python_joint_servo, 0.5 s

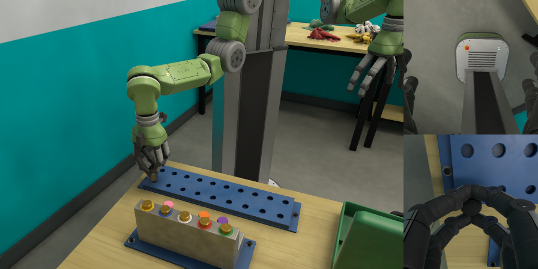R joints 67 -12 18 89 140 118 28, 209 -499 71, 0 0 -100, 69 72 0, 0, tips 19 -4 146, 18 6 146, -18 5 146, -18 -5 146. L joints -18 -46 87 74 114 154 -138, 374 102 283, 0 0 -100, 0 -100 0, 126, tips 18 74 147, 18 -74 147, -18 -74 147, -18 74 147. Torso joints 791. Base. Camera 904 -635 595, -79 33 -51, 39 92 -1
right.servo_j([1.166, -0.202, 0.313, 1.555, 2.449, 2.051, 0.481])
right.gripper.move(0.000)
right.move_thumb(0.019, -0.004, 0.146)
right.move_index(0.018, 0.006, 0.146)
right.move_middle(-0.018, 0.005, 0.146)
right.move_ring(-0.018, -0.005, 0.146)
left.servo_j([-0.310, -0.803, 1.522, 1.291, 1.998, 2.694, -2.404])
left.gripper.move(0.126)
left.move_thumb(0.018, 0.074, 0.147)
left.move_index(0.018, -0.074, 0.147)
left.move_middle(-0.018, -0.074, 0.147)
left.move_ring(-0.018, 0.074, 0.147)
torso.move(0.791)
base.move(0.000, 0.000, 0.000)

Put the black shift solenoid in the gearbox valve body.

right.servo_j([1.108, -0.245, 0.463, 1.626, 2.269, 2.341, 0.359])
right.move_thumb(0.018, 0.018, 0.134)
right.move_index(0.018, -0.024, 0.127)
right.move_middle(-0.018, -0.026, 0.126)
right.move_ring(-0.018, 0.025, 0.126)
left.servo_j([-0.310, -0.802, 1.521, 1.290, 1.998, 2.694, -2.404])
